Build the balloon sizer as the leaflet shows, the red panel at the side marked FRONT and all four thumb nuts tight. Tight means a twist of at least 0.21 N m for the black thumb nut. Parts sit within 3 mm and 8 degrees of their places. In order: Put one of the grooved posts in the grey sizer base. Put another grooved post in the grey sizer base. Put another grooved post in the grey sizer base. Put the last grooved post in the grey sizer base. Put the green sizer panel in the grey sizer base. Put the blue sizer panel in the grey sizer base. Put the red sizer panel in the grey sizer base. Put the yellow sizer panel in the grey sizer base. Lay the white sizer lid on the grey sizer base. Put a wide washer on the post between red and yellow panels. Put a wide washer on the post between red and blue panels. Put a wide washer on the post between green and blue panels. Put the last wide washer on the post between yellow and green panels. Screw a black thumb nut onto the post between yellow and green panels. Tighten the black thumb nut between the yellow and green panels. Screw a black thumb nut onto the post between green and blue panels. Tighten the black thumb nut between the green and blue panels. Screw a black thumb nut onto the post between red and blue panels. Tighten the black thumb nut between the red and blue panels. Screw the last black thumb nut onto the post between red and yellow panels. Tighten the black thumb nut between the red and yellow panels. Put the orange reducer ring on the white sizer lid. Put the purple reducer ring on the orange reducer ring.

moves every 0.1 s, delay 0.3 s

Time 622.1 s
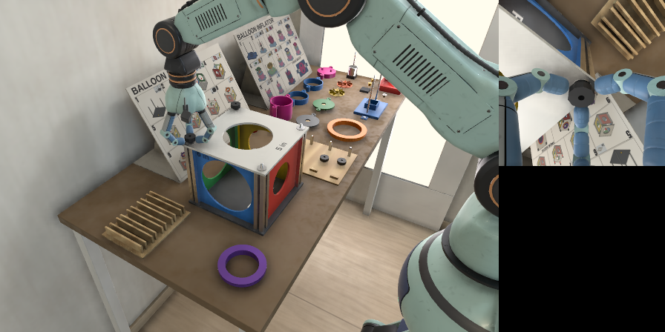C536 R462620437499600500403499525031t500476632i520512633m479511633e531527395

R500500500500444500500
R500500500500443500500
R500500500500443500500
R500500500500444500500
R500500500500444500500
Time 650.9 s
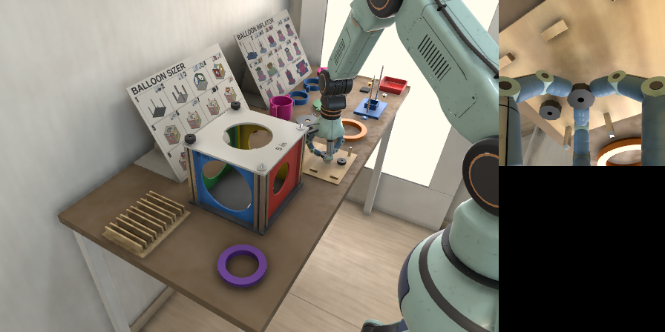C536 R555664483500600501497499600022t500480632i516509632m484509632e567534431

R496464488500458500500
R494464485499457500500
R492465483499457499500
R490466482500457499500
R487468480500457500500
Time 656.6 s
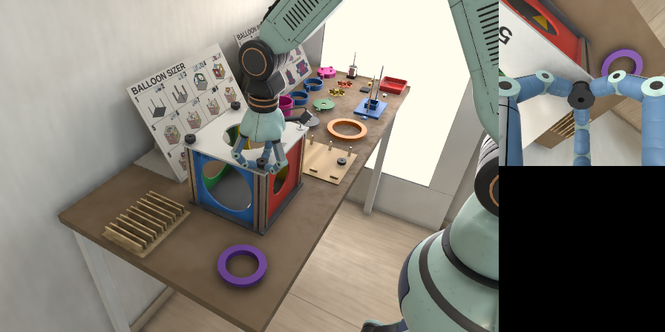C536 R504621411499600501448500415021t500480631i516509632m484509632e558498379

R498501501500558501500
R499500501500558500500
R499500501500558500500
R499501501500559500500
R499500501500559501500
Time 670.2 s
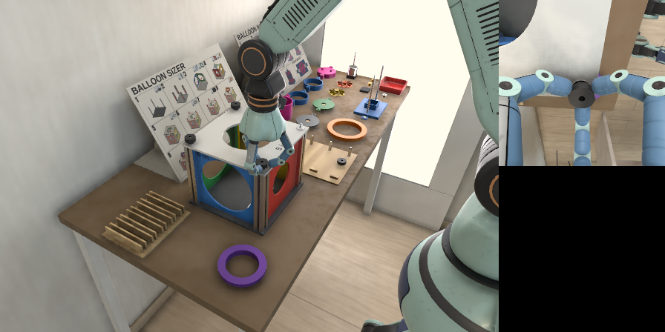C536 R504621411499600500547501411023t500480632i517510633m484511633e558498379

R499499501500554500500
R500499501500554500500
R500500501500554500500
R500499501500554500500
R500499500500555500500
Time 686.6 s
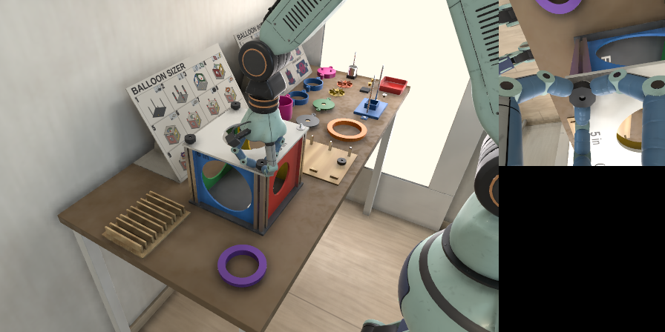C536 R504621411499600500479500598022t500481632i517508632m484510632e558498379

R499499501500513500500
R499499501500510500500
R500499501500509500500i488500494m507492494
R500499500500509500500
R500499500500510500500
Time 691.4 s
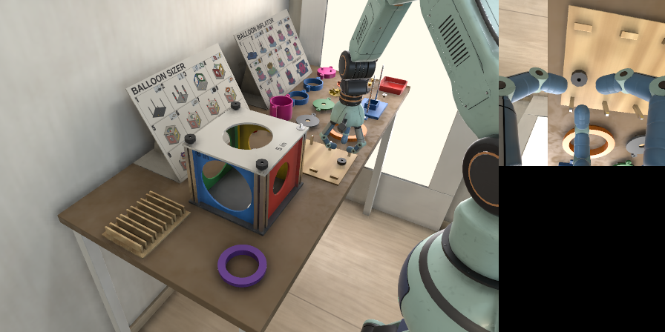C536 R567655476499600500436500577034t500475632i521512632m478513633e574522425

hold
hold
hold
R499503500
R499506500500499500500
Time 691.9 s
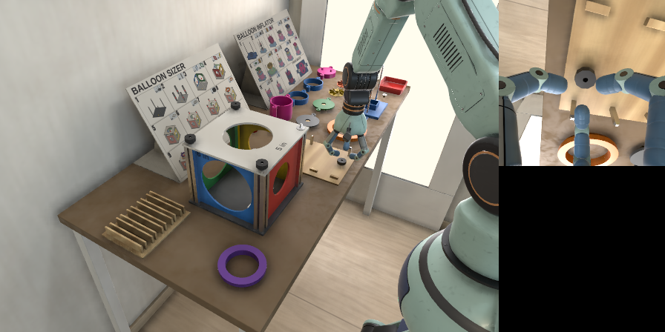C536 R569660478499600500434499575034t500475632i521512632m478513633e575526428

R499509500
R498513501
R498515501501500499500
R498514501
R498510501
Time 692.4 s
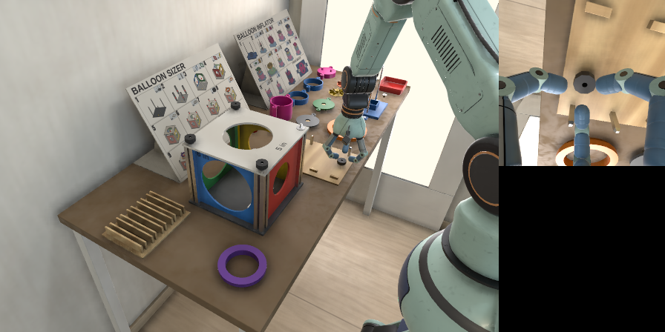C536 R569664478499600500434499575034t500475632i521512632m478513633e574529430

R499507500500499500500
hold
hold
hold
Rt500506500i496498500m504497500
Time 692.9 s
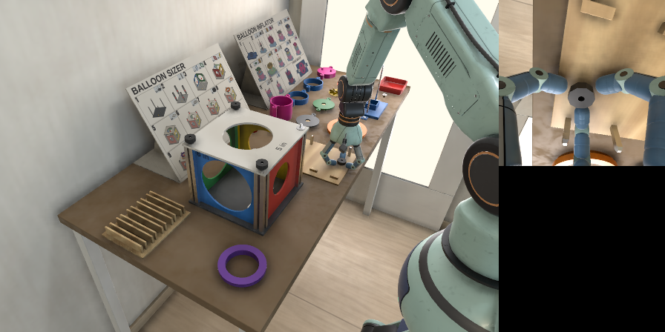C536 R568669479500600501433500574034t500475632i521512632m478513633e573533432

hold
Rt500505500i496498500m504497500
Rt500503500i496497500m505498500
Rt500500501i496497500m502499500
Rt500500499i497498498m503498498
R500500500t500503497i494497496m506496495
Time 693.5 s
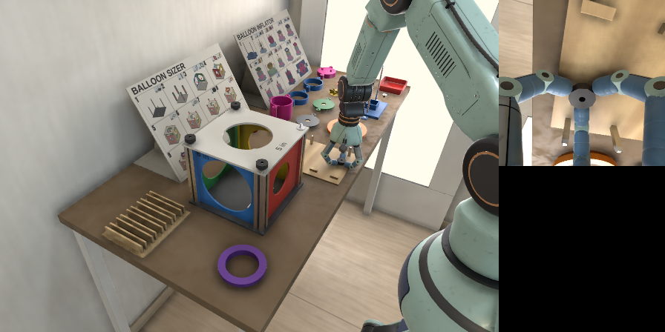C536 R568669479500600501433499574024t500480633i518510633m482510633e573533432

hold
Ri495498497
hold
hold
Ri495498497
hold
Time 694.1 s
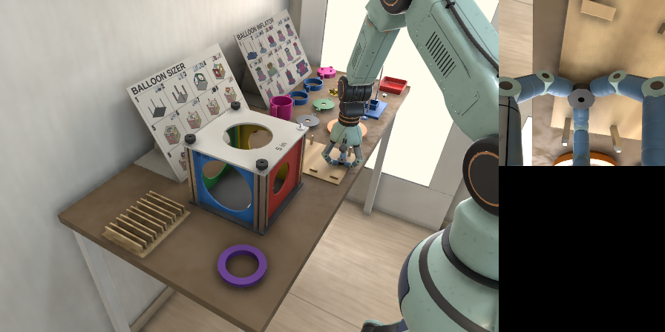C536 R568669479500600501433499574022t500481632i516509632m483509632e573533432

hold
R499494500500499500500m506497497
R498487499500497500500i494497496
R496477497500489500500
R492470496500480500500t500504498m507497496
R488466494500470500500
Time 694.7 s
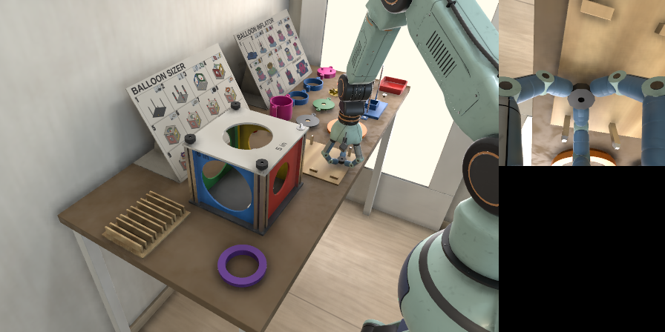C536 R568666479500600501431499573022t500481632i516509632m483509632e573531431

R486466492499463500500m508496496
R485467492499459500500i493497496
R484467492499457500500
R484468492500458500500
R484468491500458500500
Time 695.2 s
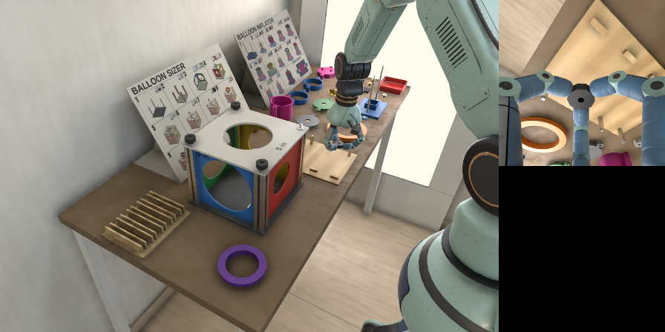C536 R562650475500600501405499530022t500481632i516509631m483509632e572520423

R483469491500458500500
R483471491499458500500
R482473489499457499500
R481474489500457500500
R481477488500458500500
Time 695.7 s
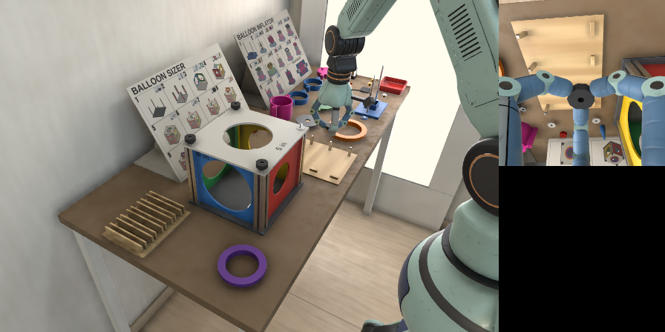C536 R553632470499600502413500451022t500481632i516509631m483509632e571510411

R481479487500458500500
R480481486499458500500
R479483485499459500500
R479486483500464500500
R479489482500471500500
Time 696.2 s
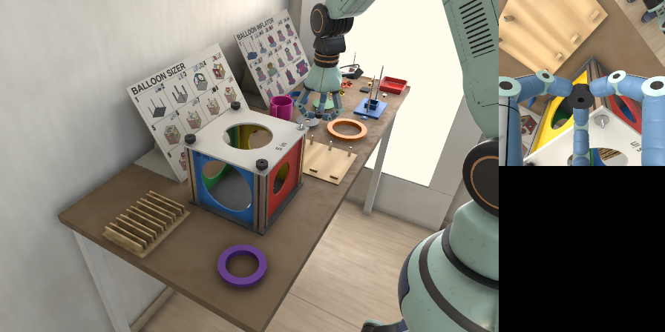C536 R541618463499600501485501401022t500481632i516509631m483509632e569502399

R483492485500482500500
R489495490500491500500
R495498495499496501500
hold
hold
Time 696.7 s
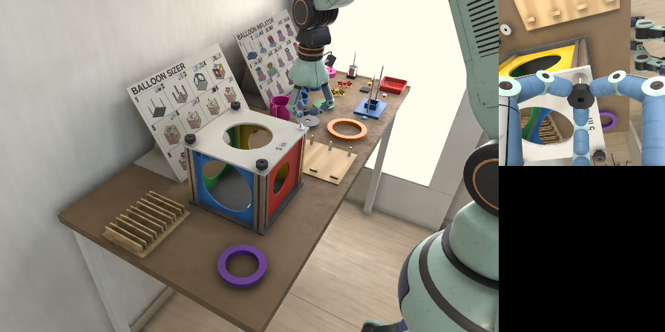C536 R531612454500600501531502405022t500481632i516509631m483509632e568499393

hold
R499502500t500505497i494497497m508495495
R499505500
R499506501
R499506501
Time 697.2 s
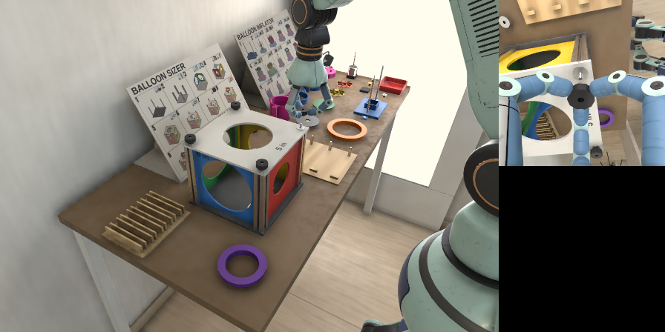C536 R531612454499600501532501405022t500481632i516509631m483509632e568499393

R499505500
R500505500
R500506500
R500506500
R500505500
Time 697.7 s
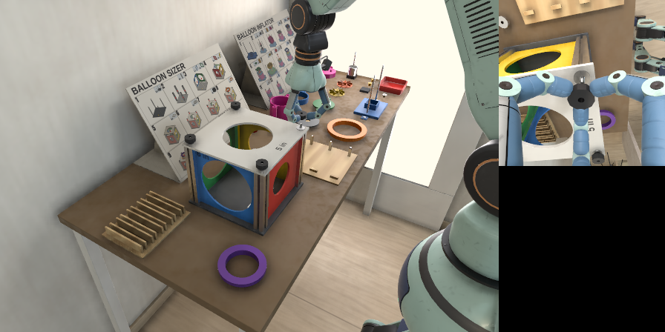C536 R530615454499600500532501405021t500481631i516509631m483509632e566501394

R500505500
R500506500
R500506500
R500506500
R500505500
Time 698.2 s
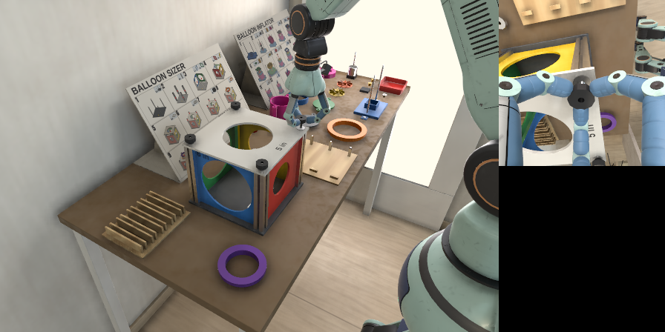C536 R530619454499600501532501405021t500481631i516509631m483509632e566502396

R500503500
hold
hold
R499500500500513500500
R499500500500527500500
R499500499500541500500
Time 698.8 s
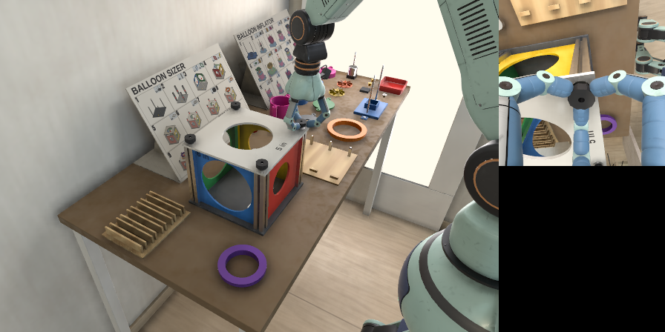C536 R531621454499600501532501405021t500481631i516509632m483509632e565502397

R499501499500552500500
R499501500500557500500
R499500500499559500500
R499500499499559500500t500504498i492498496m506494495
R499501500500560500500
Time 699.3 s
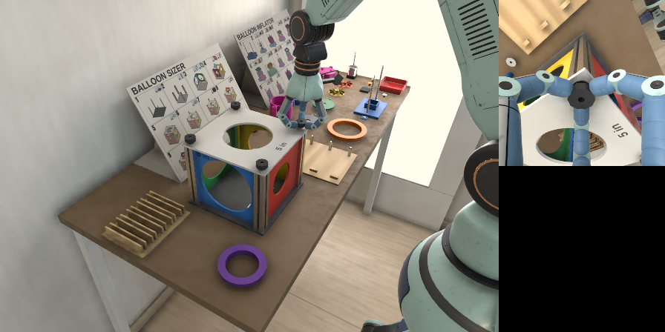C536 R530621454499600501474501403021t500481631i517508632m484509632e565502396

R498501500500559500500
R498500500499558500500
R499500501499558500500
R499501501500558500500
R499500501500558500500
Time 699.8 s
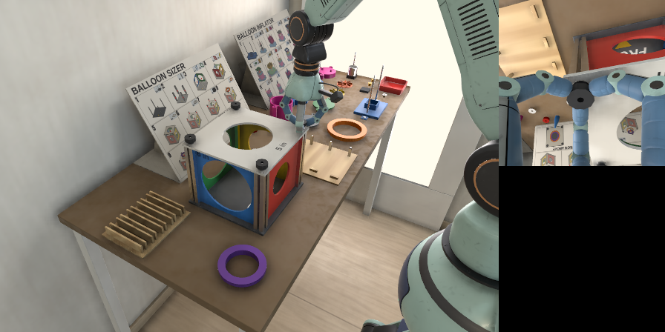C536 R530621454499600501400499493021t500480631i516508631m483508631e565502396

R499500501500559500500
R499501501500558500500
R499500501500558501500
R500500501500558501500
R500501501500558500500
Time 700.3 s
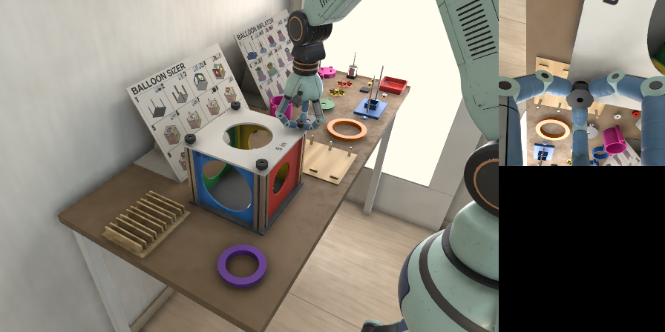C536 R530621454499600501440499580021t500480631i516508631m482507632e564503397

R500501500500558500500
R500500500500559500500
R500500500500558500500
R500501500500559500500
R500500500500559500500
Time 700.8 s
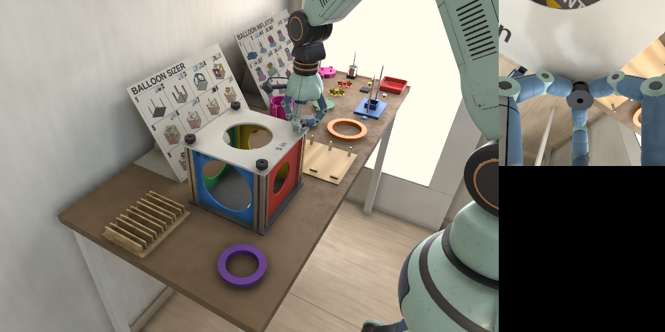C536 R530621455499600501555500584021t500481631i515508631m482508632e565503397

R500500500500559500500
R500501500500558500500
R500500500500557500500
R499500499500554500500
R499501499500546500500
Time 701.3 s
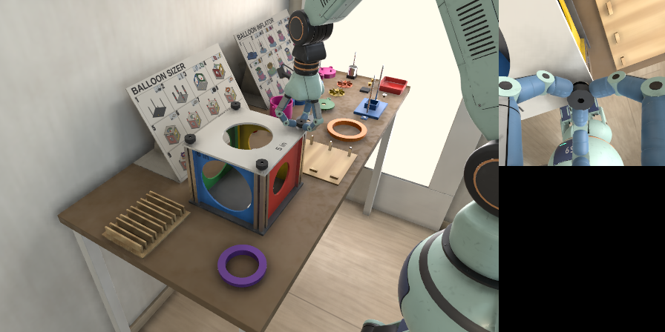C536 R530621455499600501600501498021t500481631i515509631m482508632e565503397

R499501500500528500500
R499500500
hold
hold
R499500500500497500500t500503499i495497498m506496497
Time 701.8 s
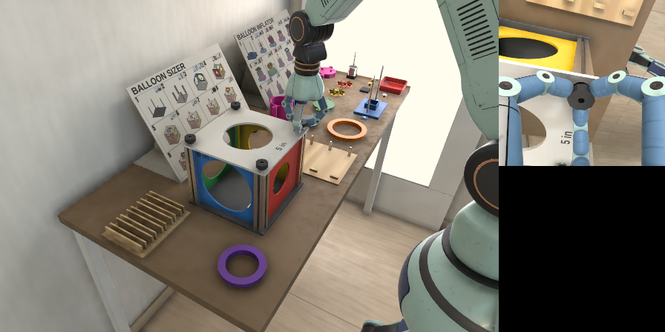C536 R531621454499600501563501422021t500481631i516509631m482508631e565503397

R498500500500493500500t500501499i498499499m502499499
R498501500500481500500t500499500i501500500m499500500
R498501500500467500500t500497500i502501500m497501500
R499501499500455500500t500497500i502501500m497501500
R500500499501447500500
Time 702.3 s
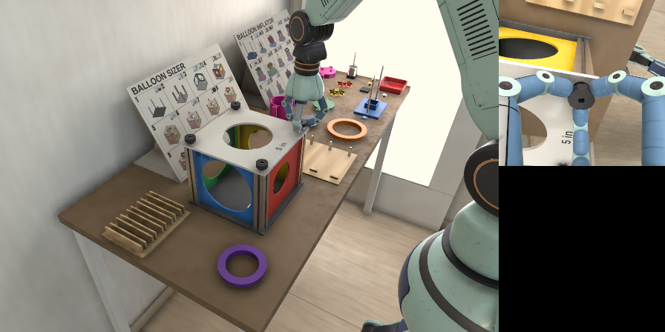C536 R530621454499600501568501426023t500481631i516509632m482509632e565503397

R500500500501443500500m500501500
R500500500500443500500i500499499
R500500500500443499500i501500499
R500500500500444500500t500499501i501501500m500501500
R500500500500443500500
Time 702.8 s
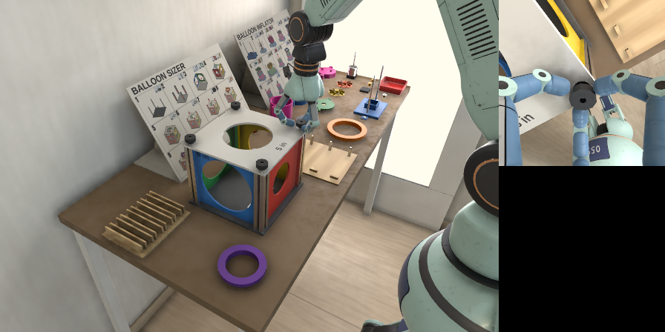C536 R530621454499600501599501511029t500478631i519511632m479510632e565503397

R500500500500443500500i501501501
R500500500500444500500m500501501
R500500500500444500500
R500500500500443500500
R500500500500444500500
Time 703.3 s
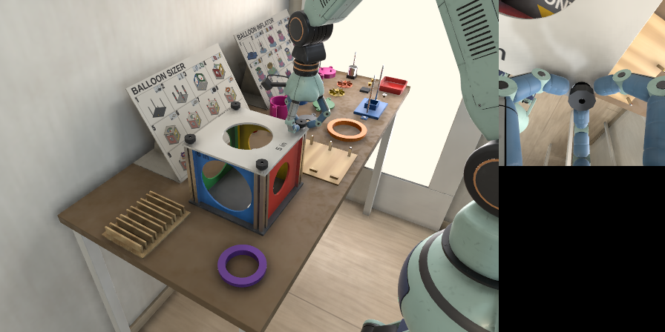C536 R530621454499600501537500593030t500477632i520511632m480511632e565503397

R500500500501443500500
R500500500501443500500
R500500500500443499500
R500500501500444499500
R500500500500443500500
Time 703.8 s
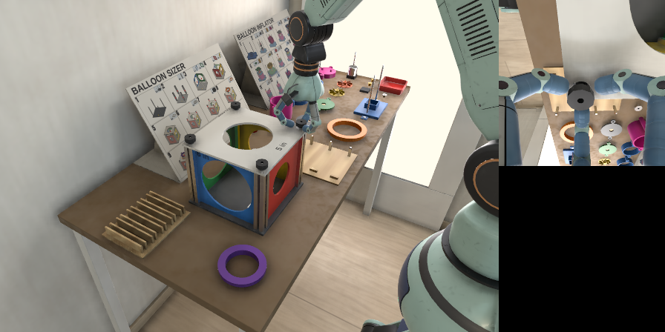C536 R530621454498600501435498576031t500477632i520512632m480512633e565503397

R500500500500444500500
R500500500501443500500
R500500500501444500500
R500500500500443499500
R500500500500443499500
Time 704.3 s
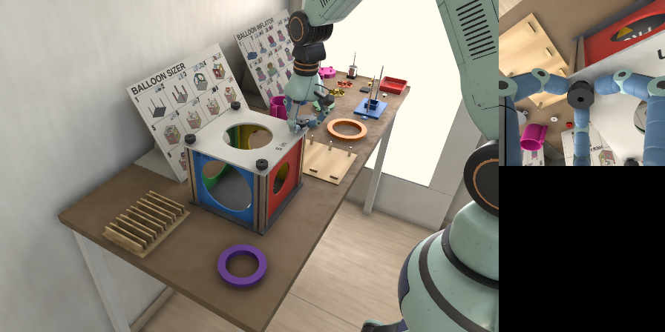C536 R530621454499600501402499478031t500477632i520512632m480512633e565503397

R500500500500443500500
R500500500500443500500
R500500500500443500500
R500500500501448500500
R500500500501467500500
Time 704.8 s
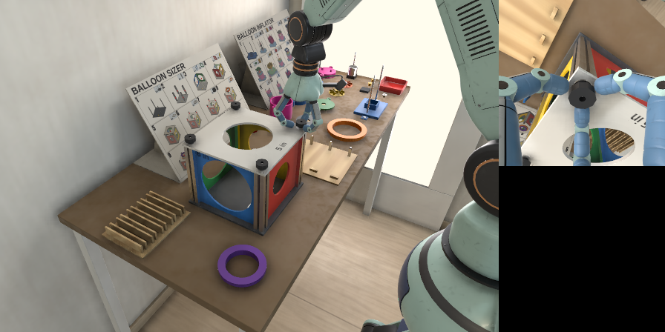C536 R530621454499600501474500404031t500477632i520512632m480512633e565503397

R500500500500489500500
hold
R500500500500500500500
Rt500505501i496498501m505497500
R501499500500502500500
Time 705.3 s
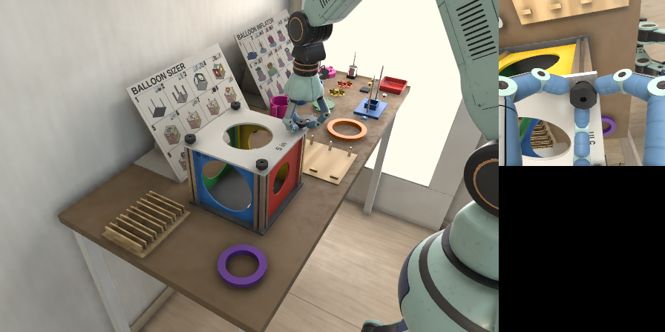C536 R530621454499600501534501406031t500477632i520512632m480512633e565503397

R501499500500504500500t500505500i496498500
R501499500500509500500t500504499i500500499m500500499
R501499500500517500500t500501498i496498497m504498497
R501499500500530500500t500503497i492496495m508495495
R501500500500541500500t500505496i490495494m510494494
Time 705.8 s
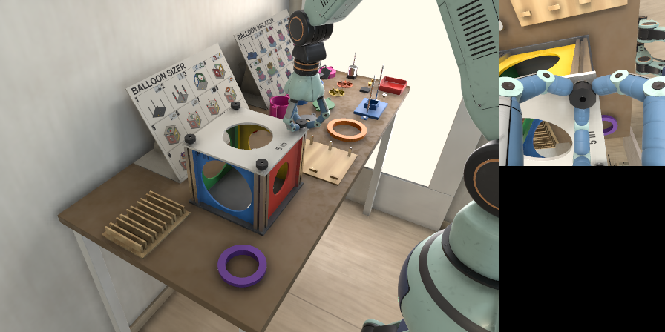C536 R530621454499600501530501405024t500481633i518510634m482510634e565503397

R500499500500548500500t500505497i492496496m508495495
R500499500500552500500t500505497i492496495m509496495
R500499500500554501500m509496495
R500499500500556501500i491496495
R501499500499555500500m508495495
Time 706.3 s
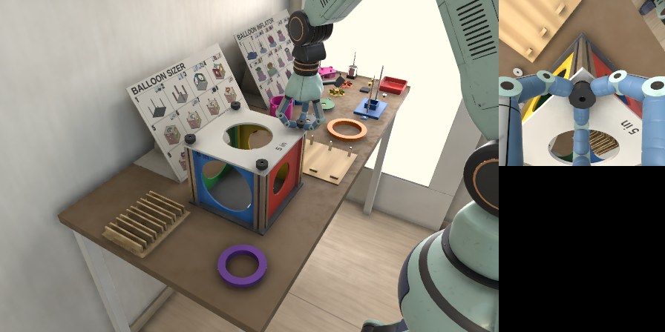C536 R530621454499600501461501408022t500481632i517509632m484509632e565503397

R500499500499555500500
R500499500500554500500
R500499500500554500500
R500499500500554500500
R500499500500555500500
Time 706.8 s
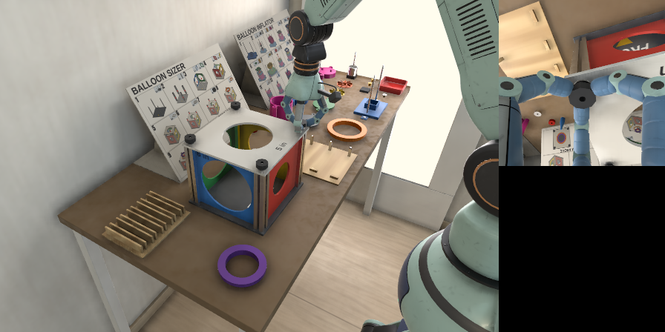C536 R530621454499600501400499499021t500481632i517509632m484509632e565503397

R500499500500554501500
R500499500500555501500
R500499500500555500500
R499499500500555500500
R499499500500555500500
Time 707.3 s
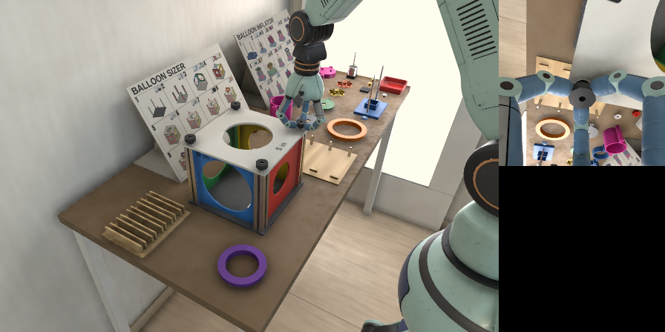C536 R531621454499600501448499586021t500481632i517509632m484508632e565502397

R500499500500555500500
R500499500500555501500
R500499500500555501500
R500499501500555500500
R499499501500555500500
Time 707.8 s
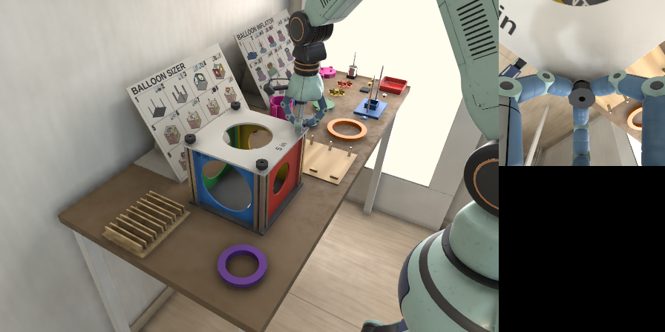C536 R530621454499600501548500588021t500481632i517509632m484508632e565502396

R500499501500555500500
R500499501500555500500
R500499501500555500500
R500499501500555501500
R500499501500554501500
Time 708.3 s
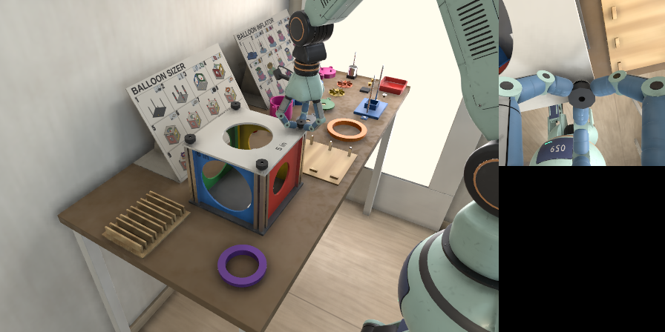C536 R530621454499600501600501502021t500481632i516509632m483508632e565503397

R500499501500551500500
R500499501500532500500
R500499500500511500500
hold
Ri494496496m508497495
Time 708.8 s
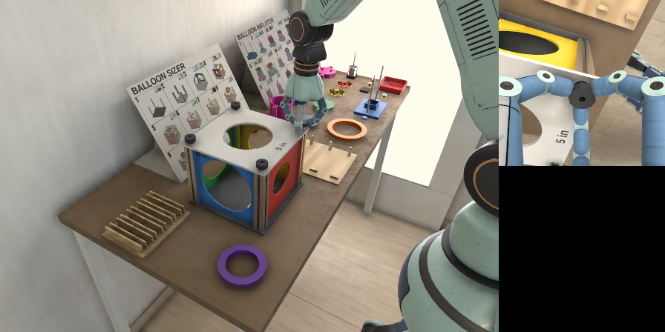C536 R530621454499600501564502423021t500481632i516509632m483508632e565502397

Rt500503498i495497497m506498496
hold
R501499501500499500500t500502499i497498498m503499498
R501499501500496500500t500501500i499500500m500499500
R500499500500487500500t500498500i502501500m499501500
R500499500500475500500t500496500i504502500m497502500
R501499500500462500500t500496499
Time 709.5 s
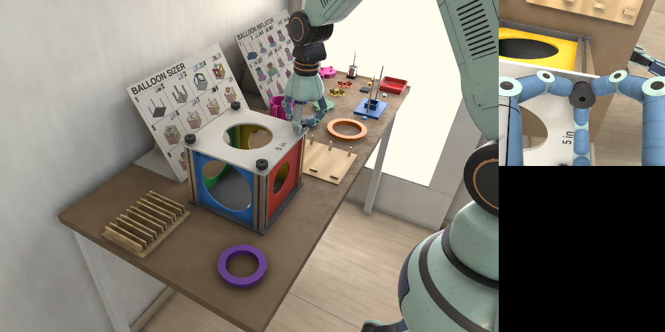C536 R530621454499600501564502423023t500481632i517510633m483509633e565502397

R501500500500451500500
R500500500500446500500t500499500m499501500
R500500500500444499500
R500500500500444499500m500501500
R500500500500444500500
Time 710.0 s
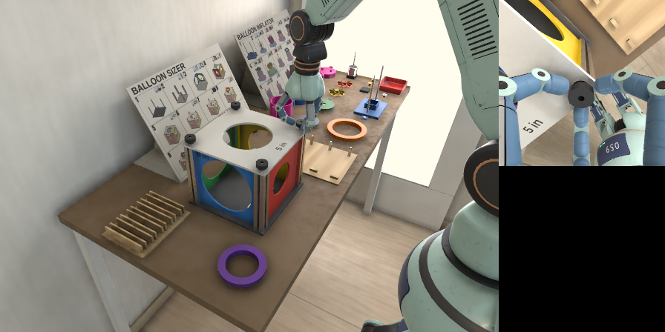C536 R530620454499600501600501490031t500476632i521512633m479511633e565502396

R500500500500444500500
R500500500500444500500
R500500500500443500500
R500500500500443500500
R500500500500444500500
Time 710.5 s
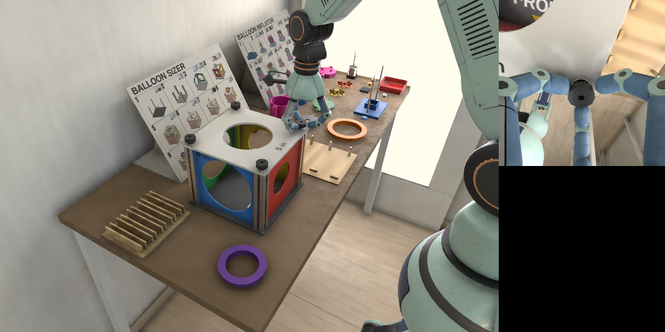C536 R530620454499600501555500583031t500476632i521512633m480512633e565502396

R500500500500444500500
R500500500500444500500
R500500500500444500500
R500500500500444499500
R500500500501444499500
